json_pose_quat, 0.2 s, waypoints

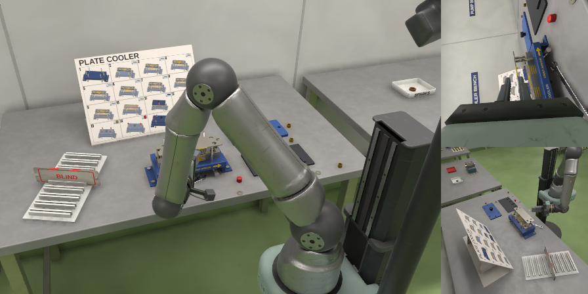R 200 -405 124, -55 -83 -7, 9 3 -100, 16. Camera 461 558 856, -27 -77 -57, -95 32 2
{"arm": {"position": [0.200, -0.405, 0.124], "rotation": [0.176, -0.232, -0.695, 0.657], "gripper": 0.016}}

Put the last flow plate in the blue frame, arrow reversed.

{"arm": {"position": [0.202, -0.422, 0.113], "rotation": [0.185, -0.188, -0.683, 0.681]}}
